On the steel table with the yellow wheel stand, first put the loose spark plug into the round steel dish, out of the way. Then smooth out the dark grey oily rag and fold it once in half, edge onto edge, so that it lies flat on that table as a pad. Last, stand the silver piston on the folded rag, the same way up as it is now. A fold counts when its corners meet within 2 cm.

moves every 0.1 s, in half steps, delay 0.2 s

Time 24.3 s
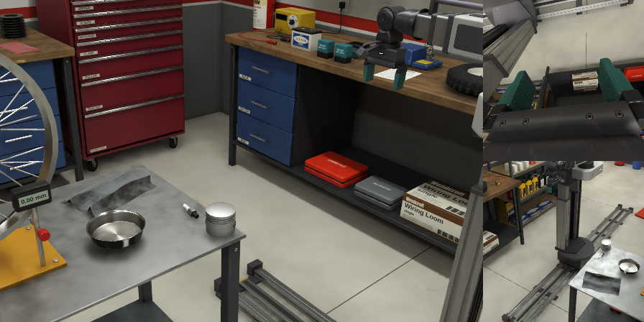C525 R606609625500600500434500575094e620560604

hold
B500497500
B500490500
B499479500
B499468500
B499458499
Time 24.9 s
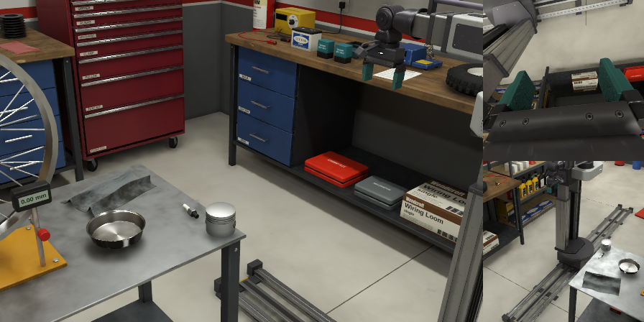C525 R603609629500600500434500575094e618560608

B499450499
B499443499
B498438500
B498434500
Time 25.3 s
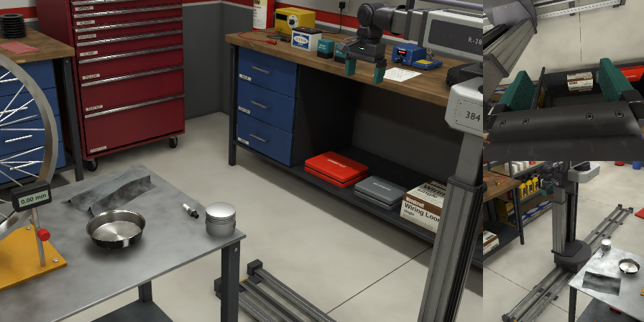C525 R591609644500600500434500575094e604560623

B499432499
B499430499
B498432499
B498435499
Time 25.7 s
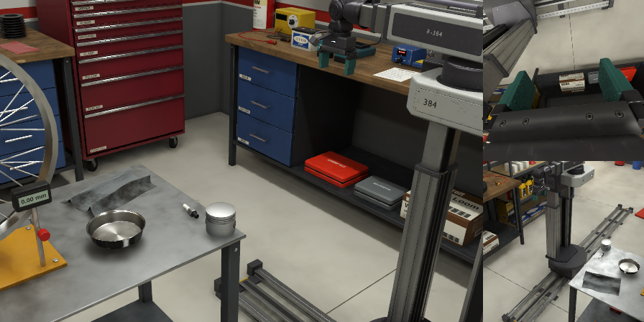C525 R569609669500600500434500576094e586560646

B499440499
B500446500
B499452500
B499461500
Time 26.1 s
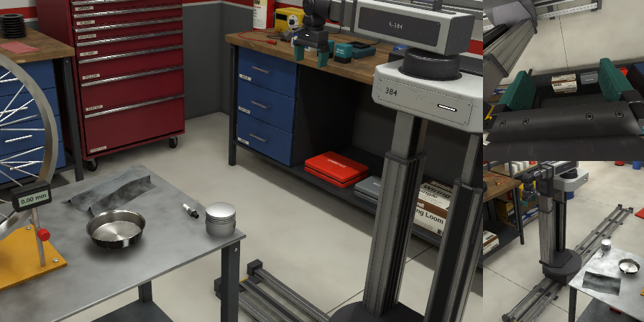C525 R555609687500600500435500576094e569560666

B500471500
B500480500
B499491500
hold
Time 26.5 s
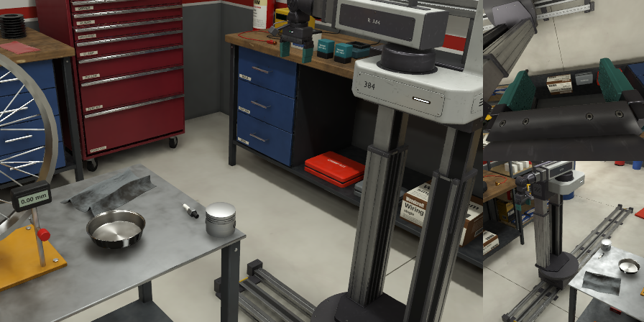C525 R546609697500600500435500576094e561560677

hold
hold
hold
hold
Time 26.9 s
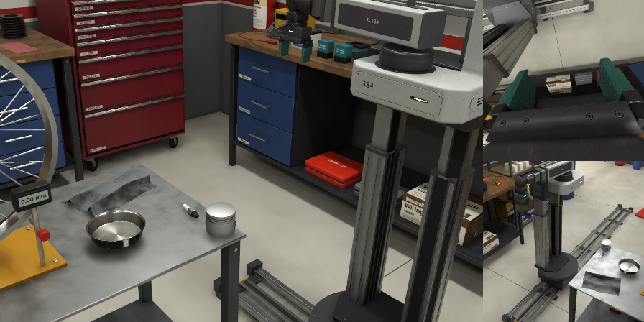C525 R547609697500600500435500576094e561560677

hold
hold
hold
hold
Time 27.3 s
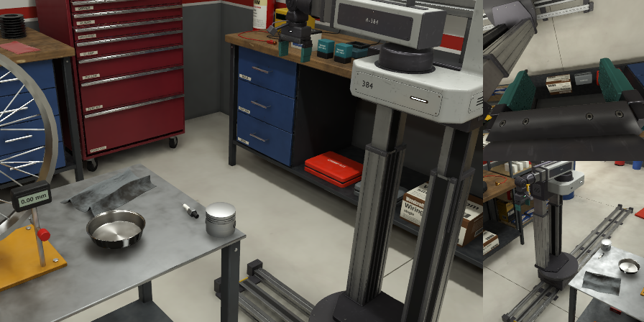C525 R547609697500600500435500576094e561560677

hold
R476500461500514500460
R453500423500528500460
R442500401500534500460
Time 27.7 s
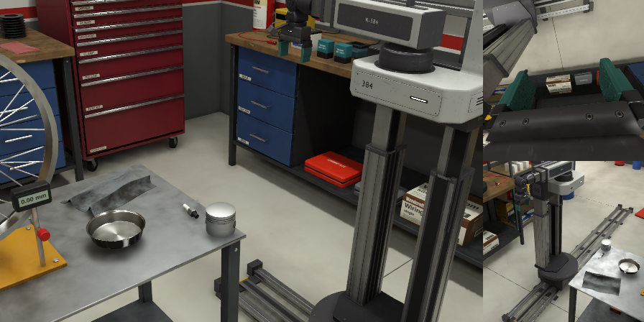C525 R545609695500600500437500578094e559560675

R443500403500536500500
R443500406498536501500
R441500404498536501464
R442500401498536501500
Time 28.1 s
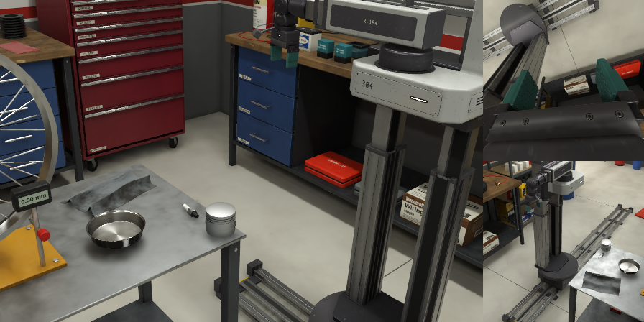C525 R532609673500600501462500592073e551560658

R443500403498536501500
R443500406498534501500
R441500404498534501500
R441500404498534501500
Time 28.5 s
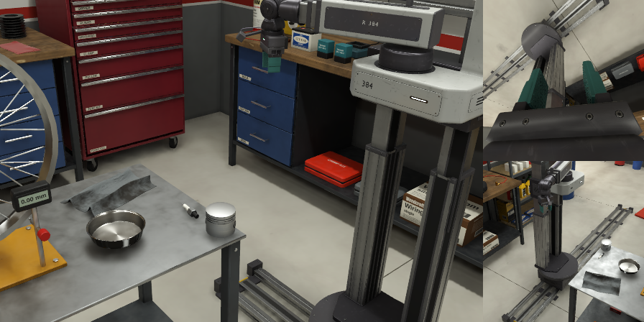C525 R521609655500600501483499599051e543560642

R440500402498536501500
R440500402498536501500
R440500402498536501500
R440500402498536501500
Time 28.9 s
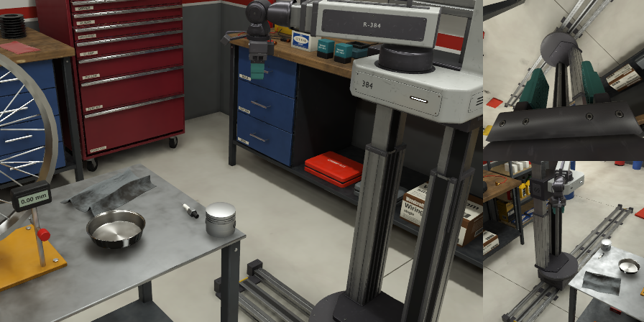C525 R510609635500600501508499600051e533560627

R441500404498536501500
R440500402498536501500
R441500404498534501500
R441500404498534501500
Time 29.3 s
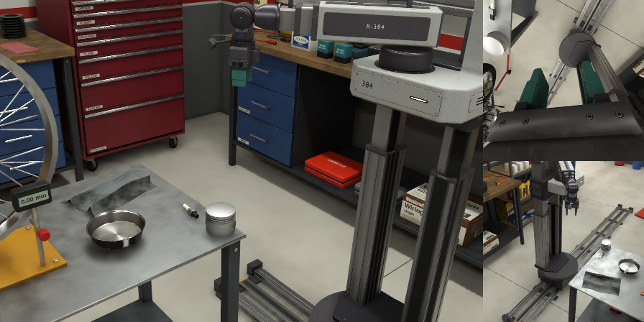C525 R496609613500600501536499593051e522560612

R441500404498536501500
R440500402498536501500
R440500402498536501500
R441500404498536501500
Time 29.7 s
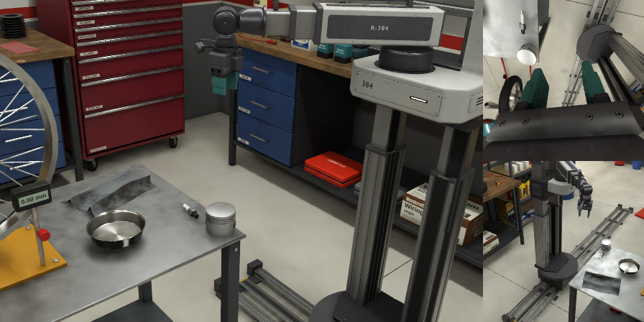C525 R486609595500600501556499583051e511560596

R441500404498536501500
R440500402498534501500
R444500407498532501500
R464500442499520498500
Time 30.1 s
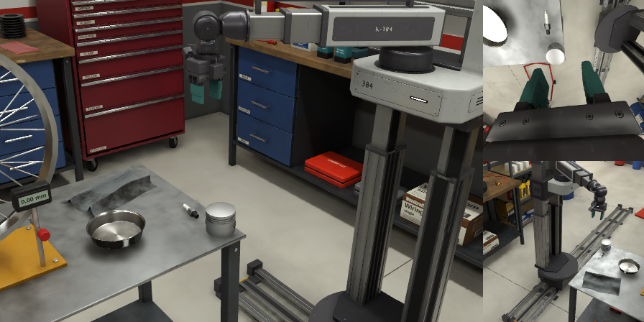C525 R474609575500600501575500566051e499560579

R486500478499508498500
R499500498498502501500
hold
hold
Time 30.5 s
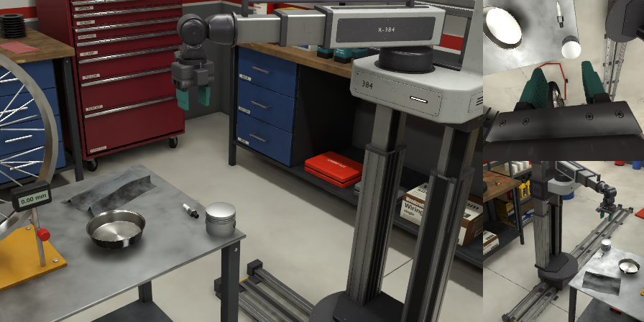C525 R470609568500600500581500559051e494560573

R498502501
R498508501e498508501
R500518500e500518500
R500528500e500528500
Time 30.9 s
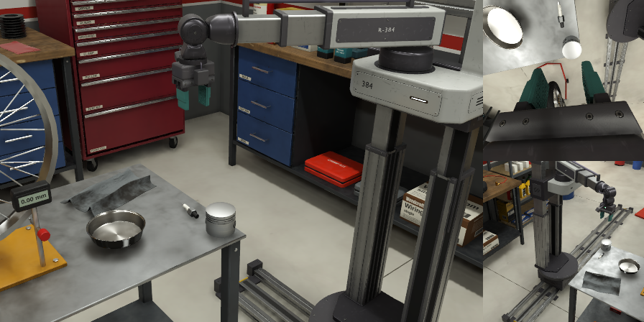C525 R470610568500600500581500559051e494561573

R500538500e500538500
R500546500e500542500
R500554500e500546500
R500560500e500546500
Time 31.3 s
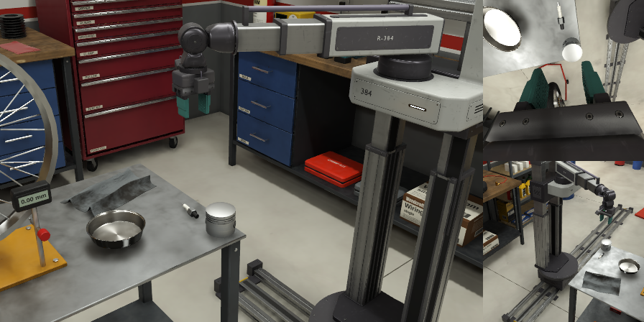C525 R470617568500600500581500559051e494568573

R500560500e500546500
R500560500e500546500
R500560500e500546500
R500558500e500546500
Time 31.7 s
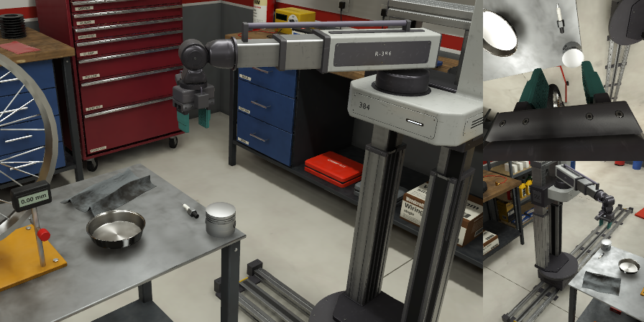C525 R470627568500600500581500559051e494578573

R500560500e500546500
R500562500e500546500
R500560500e500546500
R500560500e500546500
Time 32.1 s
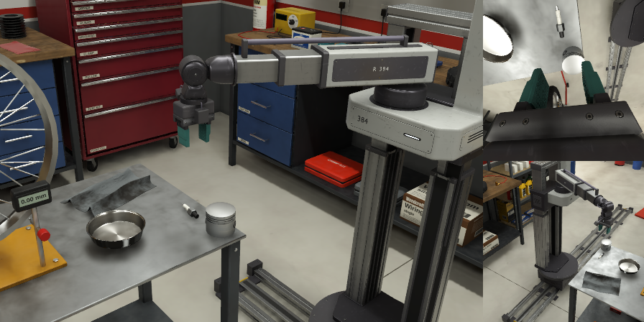C525 R470638568500600500581500559051e494588573

R500560500e500546500
R500560500e500546500
R500558500e500546500
R500560500e500546500
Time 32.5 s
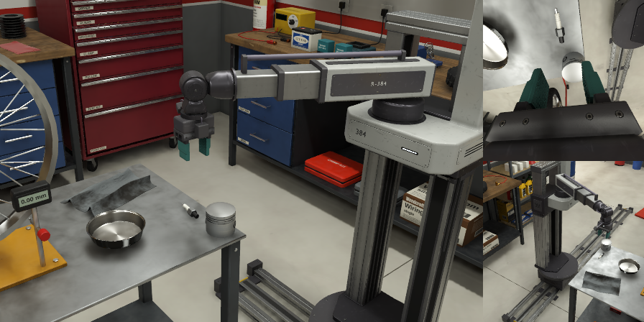C525 R470647568500600500581500559051e494598573

R500560500e500546500
R500560500e500546500
R500558500e500546500
R500560500e500546500
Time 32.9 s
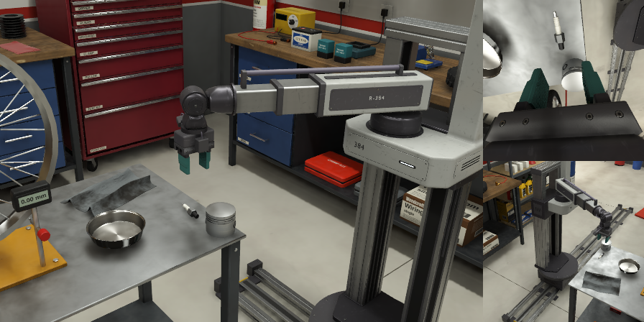C525 R470658568500600500581500559051e494608573

R500558500e500546500
R500556500e500546500
R500550500e500546500
R500540500e500540500
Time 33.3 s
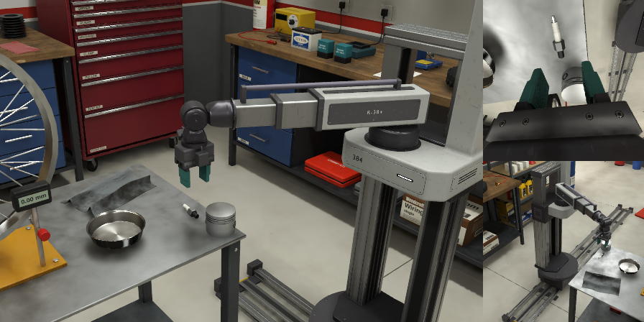C525 R470667568500600500581500559051e494618573

R500526500e500526500
R500512500e500512500
hold
hold
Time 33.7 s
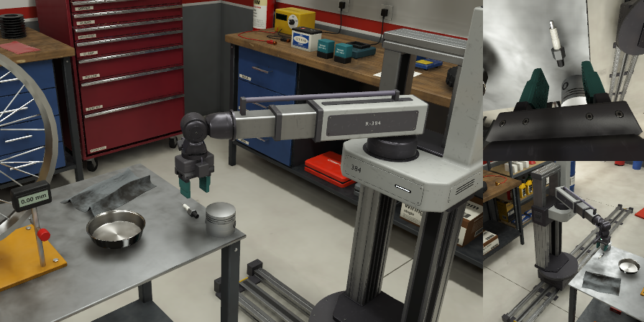C525 R470673568500600500581500559051e494624573

hold
R492500499
R486500498
R488500497
hold
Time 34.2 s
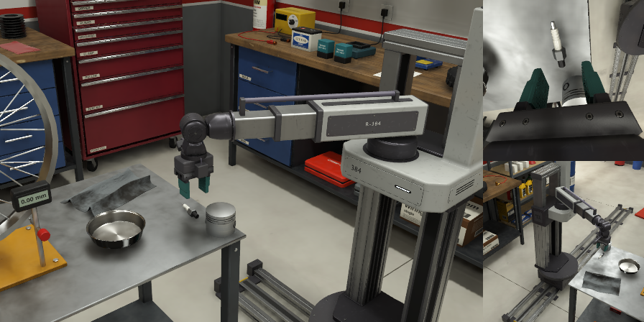C525 R468673567500600500581500559051e493624573

hold
hold
R500504500
R500516500e500516500
R500534500e500532500
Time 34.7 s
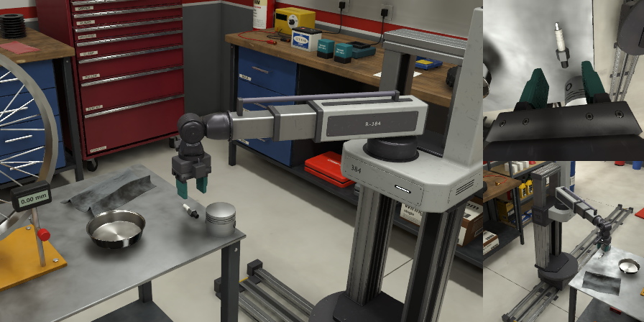C525 R468673567500600500581500559051e492625573

R500550500e500544500
R500558500e500548500
R500558500e500546500
R500556500e500546500
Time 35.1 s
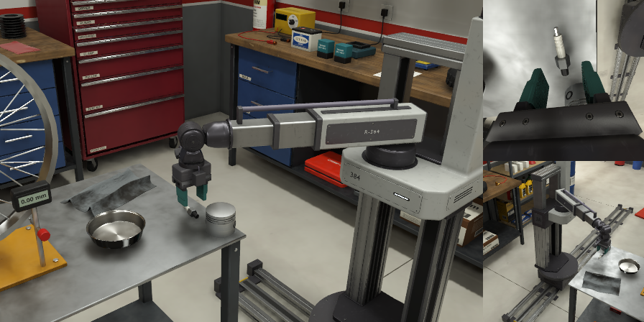C525 R468681567500600500581500559051e492633573

R500546500e500546500
R500528500e500528500
hold
hold
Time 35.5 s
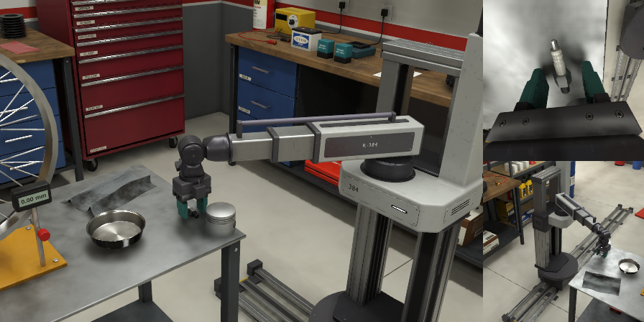C525 R468690567500600500581500559051e492642573

hold
hold
R500500500500500500460
hold
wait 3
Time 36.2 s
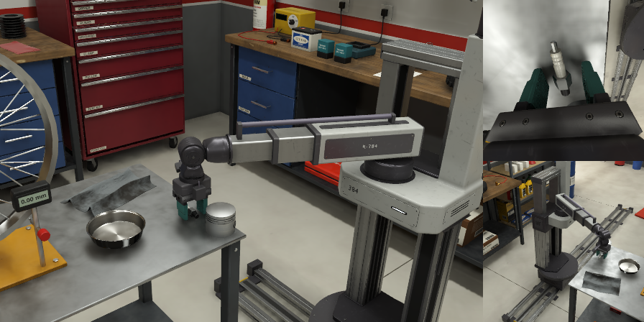C525 R468690567500600500581500559049e492641573

hold
hold
hold
hold
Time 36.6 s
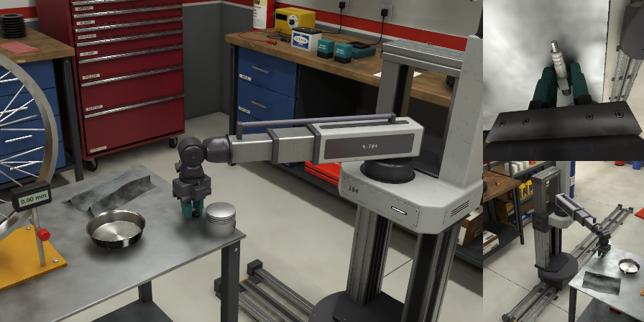C525 R468690567500600500581500559023e492641573

hold
R500498500
R500486500e500486500
R500468500e500468500
R500452500e500456500
R500446500e500452500
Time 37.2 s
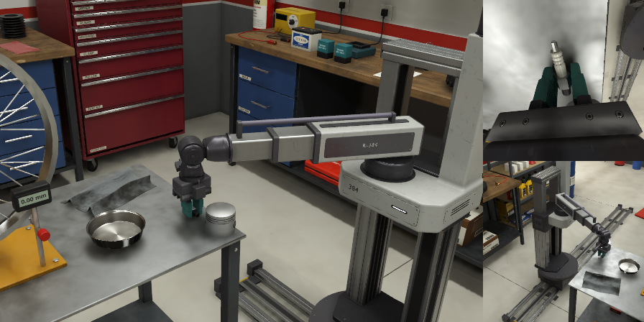C525 R468686567500600500581500559023e492638573

R500448500e500454500
R500458500e500458500
R500476500
hold
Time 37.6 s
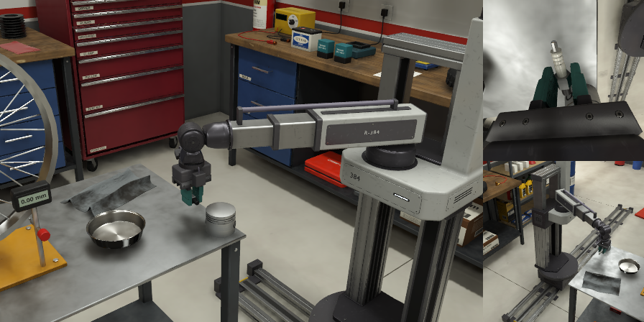C525 R468677567500600500581500559023e492628573

hold
hold
hold
R464500475
R429500448
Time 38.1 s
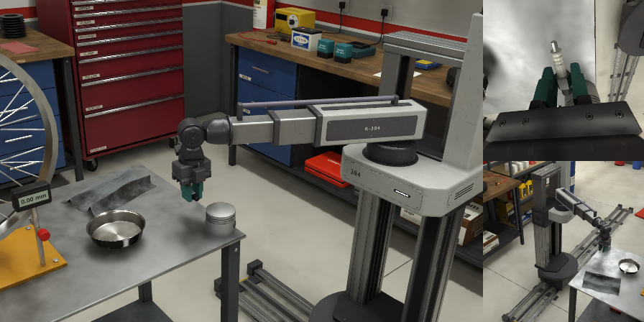C525 R468676567500600500581500559023e492628573

R411502434
R414500434
R412500435
R412500435
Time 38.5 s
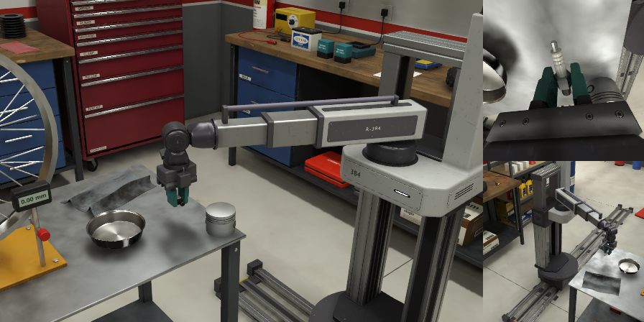C525 R454677557500600500581500559023e475628562

R412500435
R414500434
R413500433
R419500441
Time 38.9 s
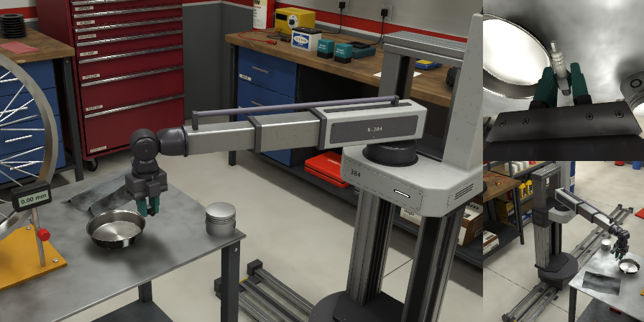C525 R436677543500600500581500559023e457628549

R450500462
R481500484
hold
hold
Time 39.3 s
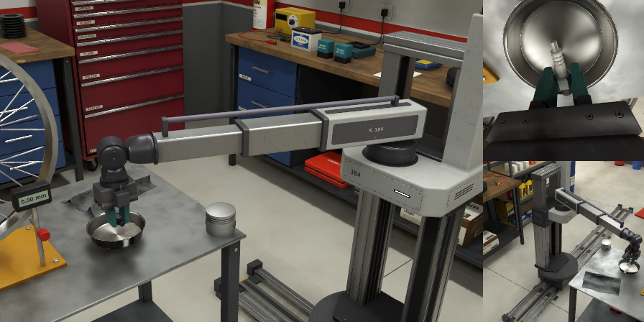C525 R422677533500600500581500559023e446628541

R501500502
hold
hold
R500510500e500510500
R500526500e500526500
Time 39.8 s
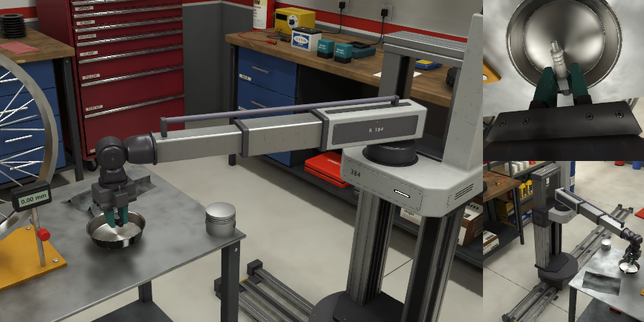C525 R422677533500600500581500559023e446628541

R500542500e500540500
R500546500e500546500
R500538500e500538500
R500522500e500522500
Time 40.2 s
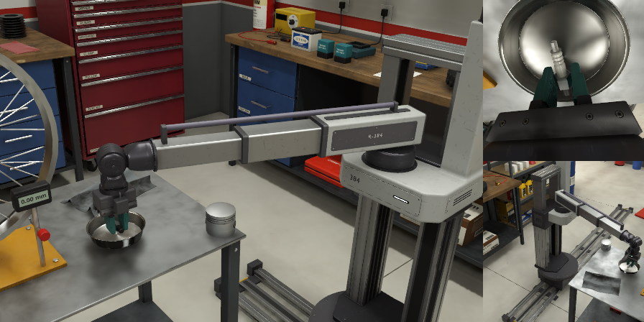C525 R422685533500600500581500559023e446635541

hold
hold
hold
hold
R500500500500500500517
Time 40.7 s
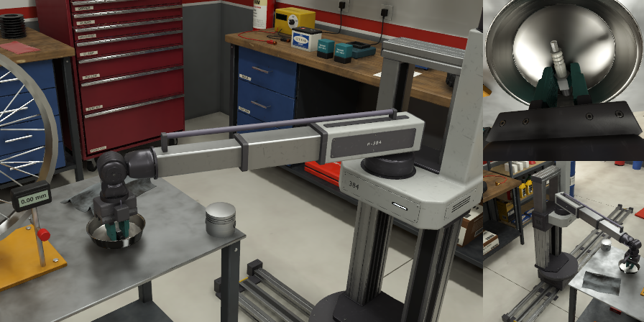C525 R422686533500600500581500559023e446638541

hold
hold
hold
hold
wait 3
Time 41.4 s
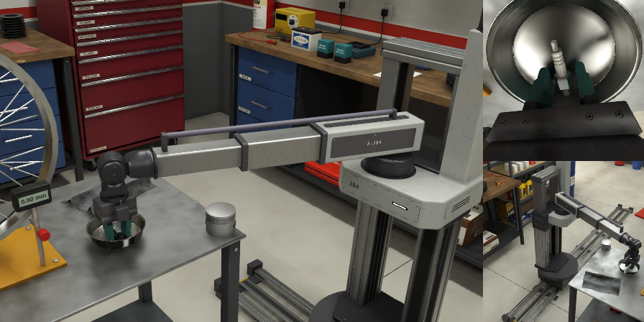C525 R422686533500600500581500559040e446638541

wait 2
R500498500
R500486500e500486500
R500470500e500470500
R500456500e500458500
R500456500e500456500
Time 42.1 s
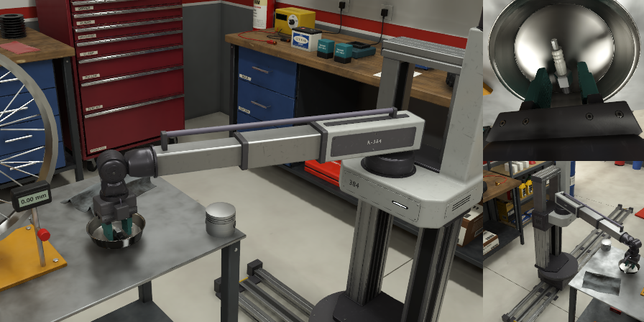C525 R422682533500600500581500559040e446635541

R500466500e500466500
R500482500e500482500
hold
hold
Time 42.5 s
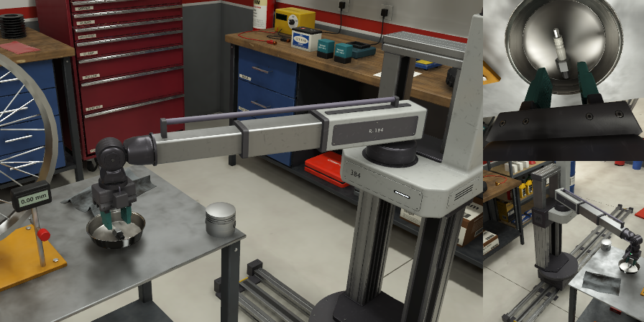C525 R422676533500600500581500559040e446628541

R487502540500494500540
R475500581500486500540
R469500600500482500540
R470500597500482500540
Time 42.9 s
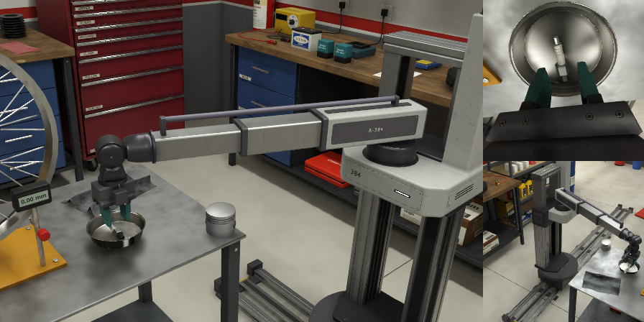C525 R419677543500600500577500564040e444628548

R468500598500482500540
R469500600500480500540
R470500597502480499532
R470500597502482499500
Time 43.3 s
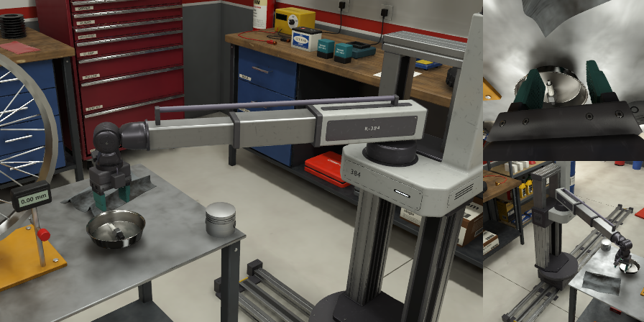C525 R413677564500600499567500574075e438628566

R468500598500482500500
R469500600501482502500
R471500599501482502500
R472500590500484500500
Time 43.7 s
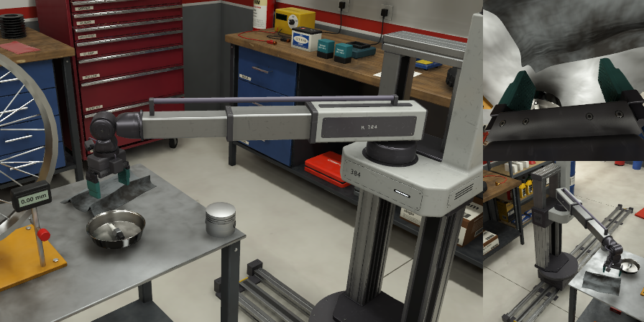C525 R407676582500600500558500582094e431628584

R481500559500490500500
hold
R501500502
hold
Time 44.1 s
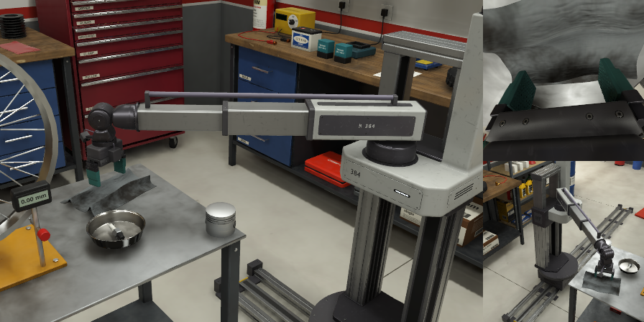C525 R403676594500600500551500586094e428628595

R500500500
R499504498
R499518498e499518498
R500536500e500534500
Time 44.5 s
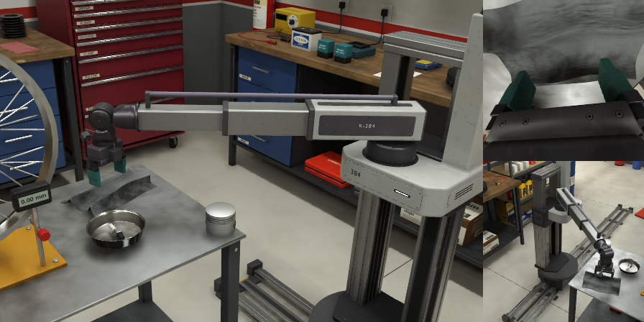C525 R403677594500600500552500586094e428628595

R500550500e500544500
R500552500e500548500
R500546500e500546500
R500536500e500536500
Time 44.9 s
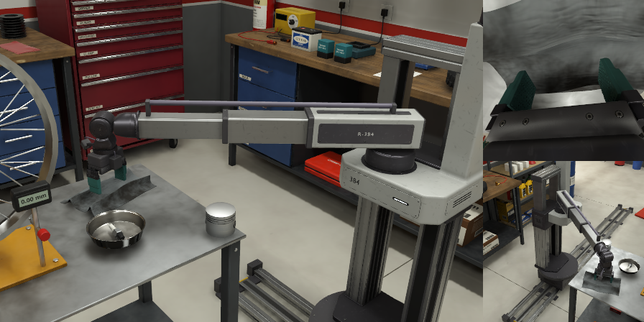C525 R403685594500600500552500586094e428636595

hold
hold
hold
hold
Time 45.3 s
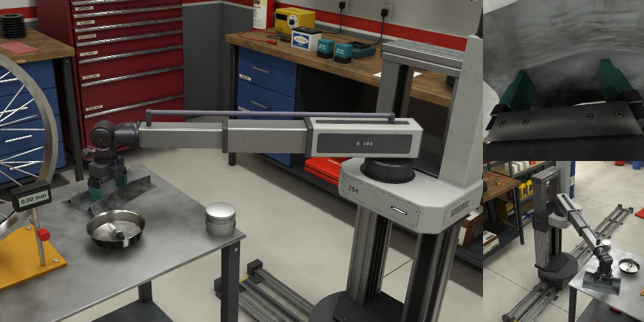C525 R403690594500600500552500586094e428641595

hold
R500502500
R500506500
R500508500
R500504500
hold
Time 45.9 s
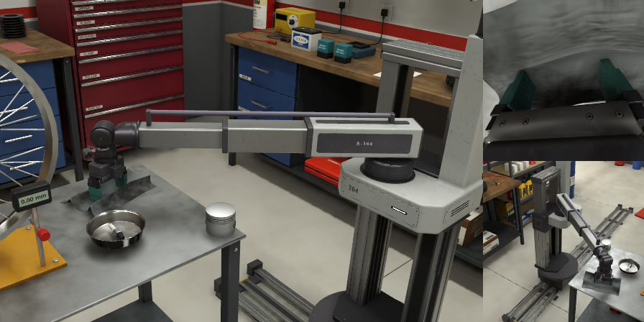C525 R403690594500600500552500586094e428642595

hold
hold
hold
R500500500
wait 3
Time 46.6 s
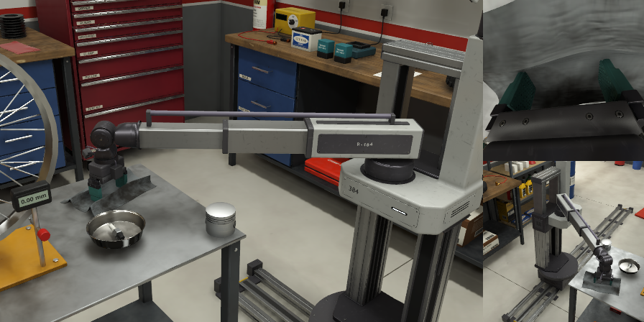C525 R403690594500600500552500586094e428642595

R517500510500508500500
R536500518500516500500
R549500519500522500500
R550500510500522500500
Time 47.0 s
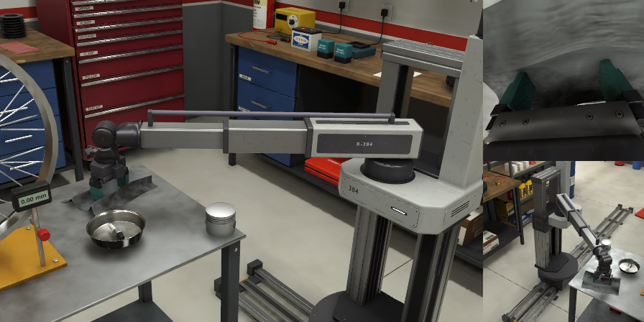C525 R406690596500600500556500583094e431642596

R552500504500522500500
R551500502500522500500
R540500513500522500500
R525500527500520500500
